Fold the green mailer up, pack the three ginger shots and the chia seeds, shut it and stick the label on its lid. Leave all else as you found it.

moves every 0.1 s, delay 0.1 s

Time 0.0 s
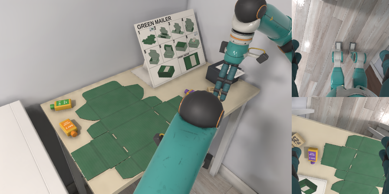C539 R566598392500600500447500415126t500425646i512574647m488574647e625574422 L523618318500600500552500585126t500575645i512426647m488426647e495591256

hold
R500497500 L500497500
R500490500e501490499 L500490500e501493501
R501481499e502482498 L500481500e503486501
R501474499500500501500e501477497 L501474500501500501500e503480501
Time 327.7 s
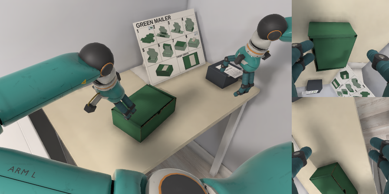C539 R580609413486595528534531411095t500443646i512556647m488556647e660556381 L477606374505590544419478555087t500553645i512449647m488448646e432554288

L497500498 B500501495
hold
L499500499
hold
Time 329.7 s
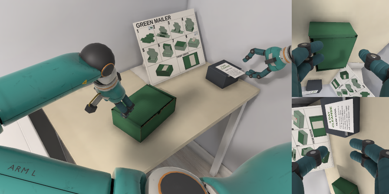C539 R608612443459567562535574443036t500471645i512523646m488524646e687561358 L477606374504590544419478554057t500539645i512464647m488465646e432554288

R514512516508497504500t500519494i500488496m500487496 Lt500495500i500505500m500505500
R509519513505498503500t500500501i500503501m500502501e499505503 Lt500495500i500505500m500505500
R504527510t500495502 L500500501t500495500i500506500m500505500
R499529507 L501500501t500495500i500506500m500505500
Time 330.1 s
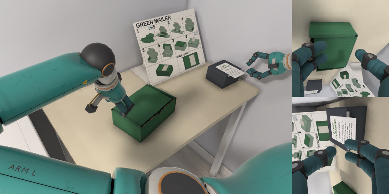C539 R615619451452556567533583454018t500482644i512517645m488517645e689563357 L478606374504590544419478554044t500532645i512471647m488472647e432554288

R499521503 Lt500495500i500506500m500505500
Ri500501500 Lt500495500i500506500m500505500
Lt500495500i500506500m500505500
Lt500496500i500506500m500505500
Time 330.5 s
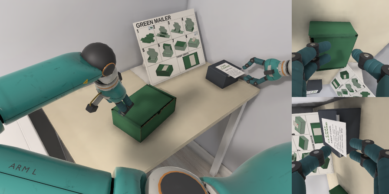C539 R614626452452556567533583454029t500476645i512523647m488523647e687567360 L478606375504590543419478554033t500527645i512477647m488477646e432554289

Lt500496500i500506500m500505500
Lt500496500i500506500m500505500
Lt500496500i500506500m500505500
R500499501 Lt500496500i500506499m500505500
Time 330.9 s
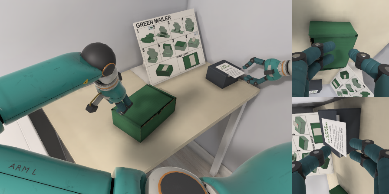C539 R614626452452556567533583454030t500476645i512523647m488523647e687567360 L478606374504590543419478554020t500521645i512485647m488483647e432554289

Lt500496500i500506499m500505500
Lt500496500i500505500m500505500
Lt500496500i500505500m500505500
Lt500496500i500504500m500505500
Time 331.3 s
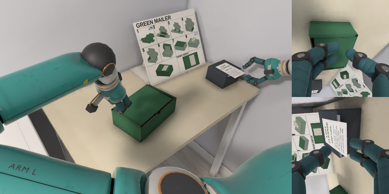C539 R614625452452556567533583454030t500476645i512523647m488523647e687567360 L478606374504590543419478554009t500517645i512491647m488489647e432554289

Lt500496500i500504500m500505500
Lt500496500m500505500
Lt500496500
R498503503 Lt500496500
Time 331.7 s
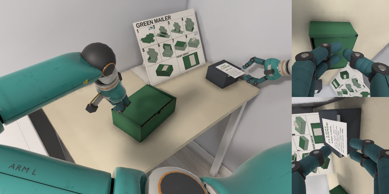C539 R614625452452556567533583454030t500476645i512523647m488523647e687567360 L478606374504590543419478554000t500512645i512495647m488494647e432554289

R495508507500501500500 Lt500496500
R493510509 Lt500496500
R493510509500501500500 Lt500499499i500502499m500502499
R494508509 Lt500490495i500509496m500509496
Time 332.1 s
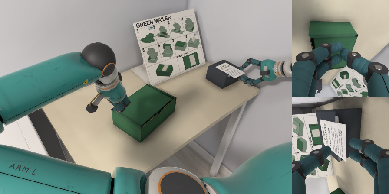C539 R612629455452556568532583454030t500476645i512523647m488523647e686569362 L478606374504590543419478554000t500507645i512496647m488496647e432554289

R495507508 Lt500480488i500517491m500517491
R495506508 Lt500471480i500524485m500524485
R495506507 Li500522486m500522486
R497504505 Lt500475483i500521487
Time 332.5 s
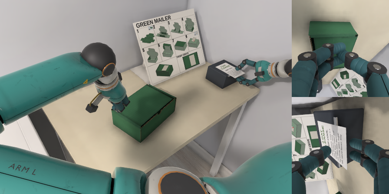C539 R609632459453556568532583454030t500476645i512523647m488523647e683573366 L478606374504590543419478554000t500501641i512502644m488502644e432554289

Lt500479485i500518489m500518489
R500500500
hold
Rt500501500i500498500m500498500
Rt500504500i500495500m500494500
Ri500495500
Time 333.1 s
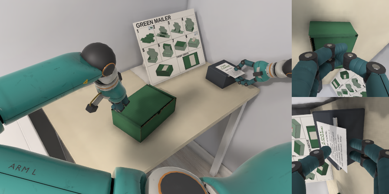C539 R609632460453556568532583454028t500477645i512522647m488522647e682574367 L478606374504590543419478554000t500500641i512503643m488503643e432554289

Rt500504501i500495500m500494500
Rt500504501i500494500m500494500
Rt500505500i500495500m500494500
Rt500506500i500494500m500494500
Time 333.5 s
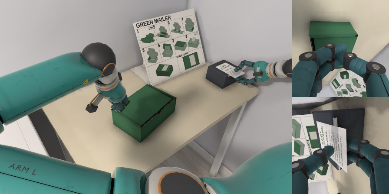C539 R609632460453556568532583454016t500482646i512516647m488515647e682574367 L478606374504590543419478554000t500500641i512503643m488503643e432554289

Rt500506500i500494500m500494500
Rt500506500i500494500m500494500
Rt500506500i500494500m500494500
Rt500506500i500494500
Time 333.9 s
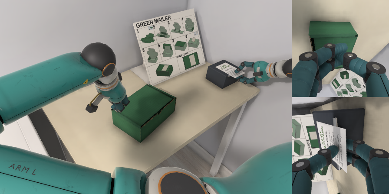C539 R609632460453556568532583454003t500489646i512509647m488508647e682574367 L478606374504590543419478554000t500500641i512503643m488503643e432554289

Rt500505497i500496498m500495497
Rt500513493i500491495m500489494
Rt500520488i500486492m500484491
Rt500521488
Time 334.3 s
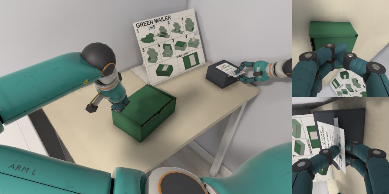C539 R609632460453556568532583454000t500491646i512505646m488505646e682574367 L478606374504590543419478554000t500500641i512503643m488503643e432554289

Rt500520489i500487494
R500496500
R499489501
R498482502e500488499
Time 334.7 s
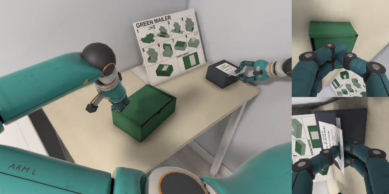C539 R609631460453556568532583454000t500493645i512505646m488505646e682573367 L478606374504590543419478554000t500500641i512503643m488503643e432554289

R497475504e498487501
R498473503e499486500
R500467502e502485496
R501460498e503484493
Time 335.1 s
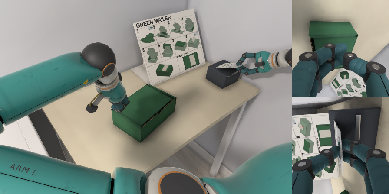C539 R608620461453556568532583454000t500493644i512505646m488505646e681568367 L478606374504590543419478554000t500500641i512503643m488503643e432554289

R503455494e506482489
R503467494e505487491
R501485498e502494496
R500498500500500500500
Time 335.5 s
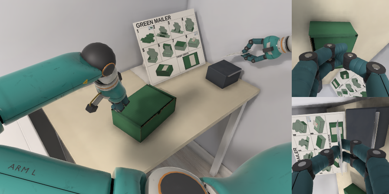C539 R609605459453556568532583454000t500493644i512505646m488505646e683562363 L478606374504590544419478554000t500500641i512503643m488503643e432554289

R500501501
hold
R486501493500499500500 L500500503
R467502483500498500500t500518490i500486493 L501501507
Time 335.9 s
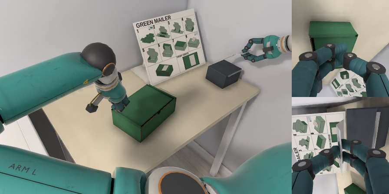C539 R608605459453556568532583454000t500493644i512505646m488505646e683561363 L478606375504590543419478554000t500500641i512503643m488503643e432554289

R456502478500497500500 L502502510
R454502477500497500500 L502502510
R454502476500497500500e486504515 L502501510
R454502476500496500500e484503517 L502501510
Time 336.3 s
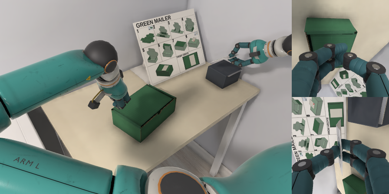C539 R590606449450556566534583455000t500493644i512505646m488505646e680563367 L479607379505590543419478554000t500500641i512503643m488503643e432555293

R454502477500496500500 L502502511
R454502477500497500500 L502502511
R454502477500497500500 L503502510
R455502477500496500500e473508520 L502501510
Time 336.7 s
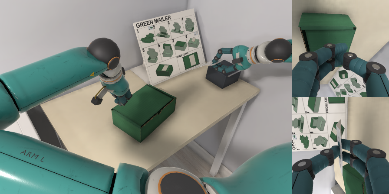C539 R569607438447556563536583457000t500493644i512505646m488505646e672566375 L479608383504590543419478554000t500500641i512503643m488503643e432556298

R455502477500496500500e472506519 L502501510
R454502476500497500500e466508520 L502501510
R454502477500497500500e464507519 L502502510
R454503476500496500500e462507517 L503502510
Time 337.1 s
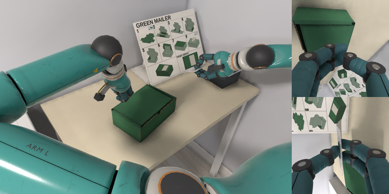C539 R550607428444556561538583459000t500493644i512505646m488505646e659570383 L480608388504590543419478554000t500500641i512503643m488503643e433557302

R454502476500496500500e460507515 L502501511
R454501477500497500500e458506513 L502501510
R454503477500497500500e456506511 L502502510
R454502477500497501500e456505508 L502501510
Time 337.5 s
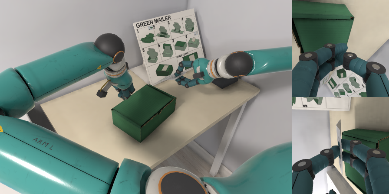C539 R530608417441556557541583461000t500493644i512505646m488505646e641573390 L481609392504590543419478554000t500500641i512503643m488503643e434558307

R454502476500496500500 L502501510
R456501477500496500500 L503501510
R469506484 L503501511500499500500
R487511494 L502501511
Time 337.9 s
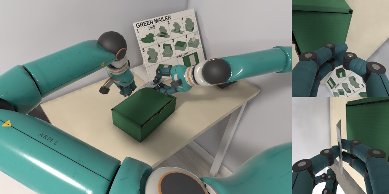C539 R512609407438556554542583463000t500493644i512505646m488505646e621575391 L482609396504590543419478554000t500500641i512503643m488503643e435560311

R498514499 L502501510
R501514500e501506500 L503502510
R501514499 L507507513
R501513499 L512514518
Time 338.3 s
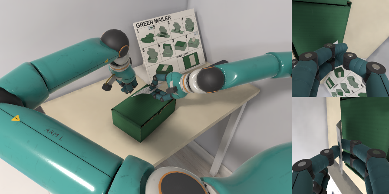C539 R509615406437556554542583463000t500493644i512505646m488505646e618578391 L483610401504590543419478554000t500500641i512503643m488503643e437561315

R502514499 L516519520
R503514498 L517519521
R503513497 L517519521
R503513497 L517519520e515508522
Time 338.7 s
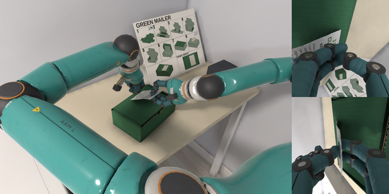C539 R510621405437556554542583463000t500493644i512505646m488505646e618582391 L489618411504590543419478554000t500500641i512503643m488503643e442565325

R502509498 L512517514
L505512505
L500510500
L500510499
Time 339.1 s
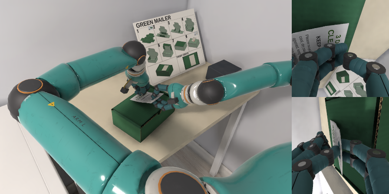C539 R511624404437556554542583463000t500493644i512505646m488505646e619585391 L493624416504590543419478554000t500500641i512503643m488503643e446568332

L500511500
L500511500
L500507500
hold
